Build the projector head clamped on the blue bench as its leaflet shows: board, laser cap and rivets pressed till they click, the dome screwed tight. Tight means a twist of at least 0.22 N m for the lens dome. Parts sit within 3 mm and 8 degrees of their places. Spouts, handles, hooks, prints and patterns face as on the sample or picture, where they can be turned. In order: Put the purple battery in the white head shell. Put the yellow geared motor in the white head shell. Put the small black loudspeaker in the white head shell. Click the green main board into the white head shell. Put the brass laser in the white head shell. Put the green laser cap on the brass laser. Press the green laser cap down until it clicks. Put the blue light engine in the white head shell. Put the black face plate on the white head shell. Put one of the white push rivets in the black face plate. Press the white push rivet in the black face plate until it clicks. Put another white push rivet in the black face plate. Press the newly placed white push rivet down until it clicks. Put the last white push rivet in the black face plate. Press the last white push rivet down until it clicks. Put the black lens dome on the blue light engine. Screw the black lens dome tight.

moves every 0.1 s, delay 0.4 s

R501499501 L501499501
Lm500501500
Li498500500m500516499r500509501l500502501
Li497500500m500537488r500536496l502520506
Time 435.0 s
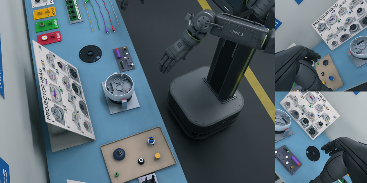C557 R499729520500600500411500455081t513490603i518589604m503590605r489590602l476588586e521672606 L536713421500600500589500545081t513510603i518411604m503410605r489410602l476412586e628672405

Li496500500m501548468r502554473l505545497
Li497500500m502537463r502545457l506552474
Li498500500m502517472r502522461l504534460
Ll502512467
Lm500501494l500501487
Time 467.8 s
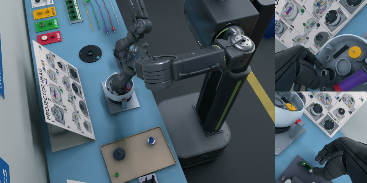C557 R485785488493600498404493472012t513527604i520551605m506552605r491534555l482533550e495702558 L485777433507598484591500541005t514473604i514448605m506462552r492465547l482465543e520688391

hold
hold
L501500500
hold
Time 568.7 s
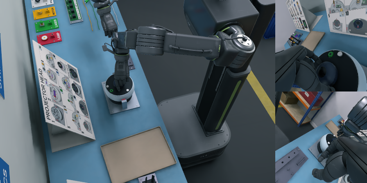C557 R475758499500600500545500411009t512524604i512555606m505537562r492534555l482533550e506695575 L483773442501600500497500600039t513496605i513426605m505463562r492466555l482467550e516680418

L501499500500565501500t500489499i501510499m500500498r499500498l500500499e505503456
L501499501501567501500t501481498i502517498m500500497l501500498
L501499501501567500500t499481497i502518497r500500497e512496454
L501499501501567500500t498479496i503521496m500500497l501499498e518509439
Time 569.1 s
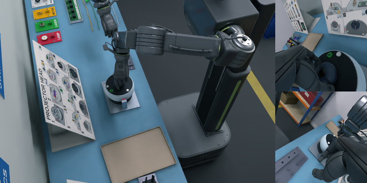C557 R475758499500600500545500411009t512524604i512555606m505537562r492534555l482533550e506695575 L483773442501600500519500598033t513493605i512431605m505463562r492466555l482467550e516680418

L501499501500565501500t496480497i504522496m500500497r500500498l501500498e523523432
L501500499500493500500t492482497i504523496r500500498e498499507
Lt487484497i504522496m500500497r500500498l500500498
Lt483483496r500500498l500500498
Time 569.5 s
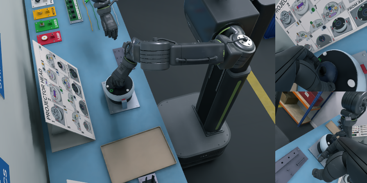C557 R475758499500600500545500411009t512524604i512555606m505537562r492534555l482533550e506695575 L483773442501600500584499554029t517489605i511431605m505463559r492466553l482467548e518679402

Lt489481496m500500498r500500498
Lt495482496m500500498r500500498l500499498
Lt497480496i504525495m500499498r500499498
L503499498500501501500t497476495i504528494
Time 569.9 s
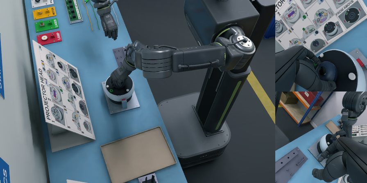C557 R475758499500600500545500411009t512524604i512555606m505537562r492534555l482533550e507695575 L483773442501600500588499548029t516489605i512432605m505463556r492466551l483467546e520680396

L502499498500502502500t495475495l500499499e501505493
L502499498500505501500i503528493r499499499e502507489
L502499498500507501500e503508486
L503499498500509500500
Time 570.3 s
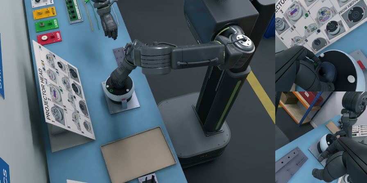C557 R475758499500600500545500411009t512524604i512555606m505537562r492534555l482533550e506695575 L483773442501600500587499550029t515489604i513432605m505463553r492466548l482466544e519680398

L502499498500509500500e504505487
L502499498t492475494i504527493r500499499
hold
L502499498500502501500
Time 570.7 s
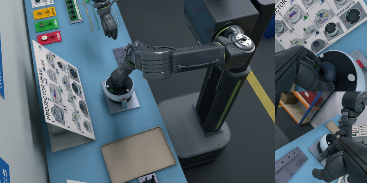C557 R475758499500600500545500411009t512524604i512555606m505537562r492534555l482533550e506695575 L483773442500600500589500545029t516489605i512432605m505462553r491465547l482465543e520682395

Lt489476494r500499500
hold
Lt493480496i504523495
Lt496493499i502509499
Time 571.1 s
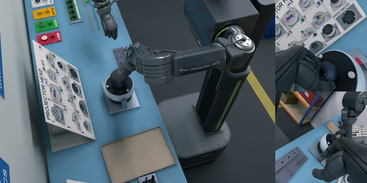C557 R475758499500600500545500411009t512524604i512555606m505537562r492534555l482533550e507695575 L483773442500600501592500539029t518489605i512432605m505462553r491464547l482465543e521683392

Lt500501500i500499500r500501500
Lt499501500i500499500
L501499499499500500500t498502500i500499500
Lt498502500i500498500
L501497500500501500500t498506500i500496500m500500501l500500501
L502487499t497507500i501493500m500501504r500500503l500501502
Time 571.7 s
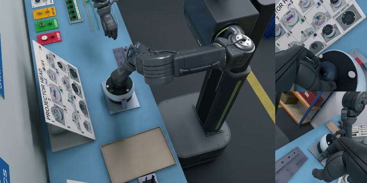C557 R475758499500600500545500411009t512524604i512555606m505537562r492534555l482533550e507695575 L483773442499600501592500539030t519490604i512431605m505462553r492464547l482465543e521683392

L503474496t496505500i501496500m500502506r500501503l501502503
L511466483500502500500m500501506r500501506l500501504
L522465468500504500500t497500500m500500505e528470464
L533472451500506500500m500499504l500500502e540473451
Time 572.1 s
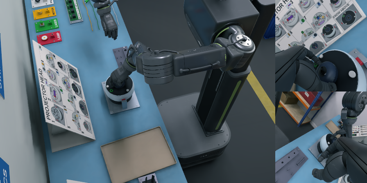C557 R475758499500600500545500411009t512524604i512555606m505537562r492534555l482533550e506695575 L483773442500600500592500538035t518493605i511428605m505462553r492465547l482465543e521683392

L539481441500506500500r500501502l500500501e551486440
L538490445500506500500r500500502l500500501e553502441
L531496456l500500501e548513450
L520499473l500500501e532513469
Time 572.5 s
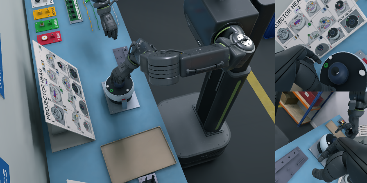C557 R475758499500600500545500411009t512524604i512555606m505537562r492534555l482533550e506695575 L486762437499600500593500536041t514498605i512424605m505464560r492466552l482467547e526675385

L510500487499501499500l501500501
hold
hold
Ll500500501
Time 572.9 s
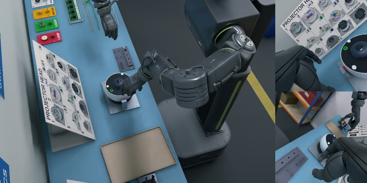C557 R475758499500600500545500411009t512524604i512555606m505537562r492534555l482533550e506695575 L498757418499600501596501529041t513497605i512424605m505463562r492466555l481467548e544673364

hold
hold
hold
hold
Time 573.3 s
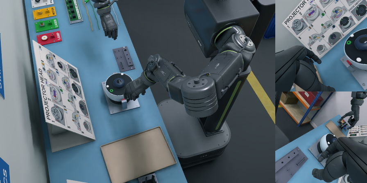C557 R475758499500600500545500411009t512524604i512555606m505537562r492534555l482533550e506695575 L500757415500600500596500528041t513497605i512424605m505463562r492466555l482467549e548675360

hold
hold
hold
hold
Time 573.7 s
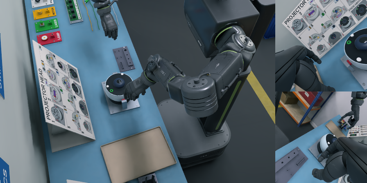C557 R475758499500600500545500411009t512524604i512555606m505537562r492534555l482533550e506695575 L500757414500600500596500528041t513497605i512424605m505463562r492466555l482467550e548675360

hold
hold
hold
hold
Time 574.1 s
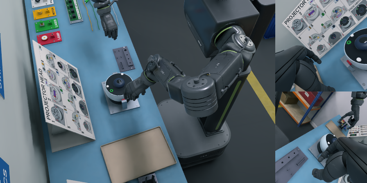C557 R475758499500600500545500411009t512524604i512555606m505537562r492534555l482533550e506695575 L500757415500600500596500528041t513497605i512424605m505463562r492466555l482467550e548675360

hold
hold
hold
hold
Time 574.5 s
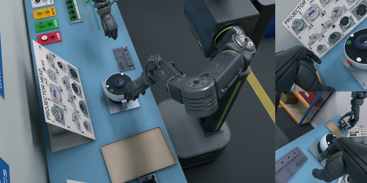C557 R475758499500600500545500411009t512524604i512555606m505537562r492534555l482533550e506695575 L500757415500600500596500528041t513497605i512424605m505463562r492466555l482467550e548675360

done
